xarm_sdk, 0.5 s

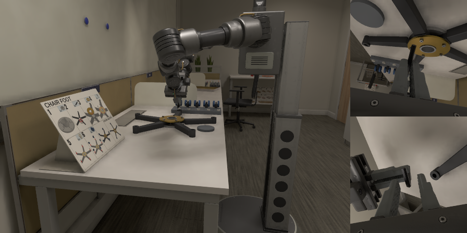R 444 3 217, 0 70 -71, 0 -71 -70, 29. L 440 51 184, 1 -71 -71, 100 1 0, 6. Base. Camera 142 1365 429, 23 -94 -24, -97 -24 0
right.set_servo_cartesian([444.0, 3.5, 217.2, -135.2, 0.0, -0.1])
right.set_gripper_position(226)
left.set_servo_cartesian([440.1, 50.7, 183.7, 179.9, 44.9, 90.6])
left.set_gripper_position(44)
base.move(0.0, 0.0, 0.0)

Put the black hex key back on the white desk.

right.set_servo_cartesian([446.0, -78.5, 262.7, -135.2, 0.0, -0.1])
left.set_servo_cartesian([433.2, 76.7, 145.7, 181.0, 32.9, 92.9])
left.set_gripper_position(0)
